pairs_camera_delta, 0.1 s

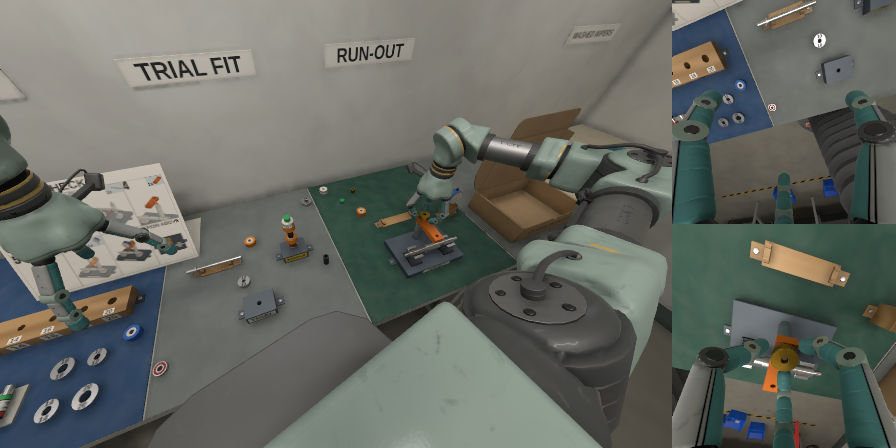R 270 -30 686, 0 68 73, 99 -8 8, 40, tips 0 -28 146, 24 14 147, -24 14 147. L -366 77 369, -1 68 73, 83 -40 38, 142, tips 0 82 147, 71 -41 147, -71 -41 147. Base. Camera 615, 0 -68 -73

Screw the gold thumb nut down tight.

R: position x=+0 y=+0 z=+0 rotation rx=-0.1 ry=-22.5 rz=-24.2 grip=-1 thumb thumb_x=+0 thumb_y=+0 thumb_z=+0 index index_x=+0 index_y=+0 index_z=+0 middle middle_x=+0 middle_y=-1 middle_z=+0 | L: position x=+0 y=+0 z=+0 rotation rx=+0.0 ry=+0.0 rz=+0.0 | base forward=+0 left=+0 turn_left=+0.0
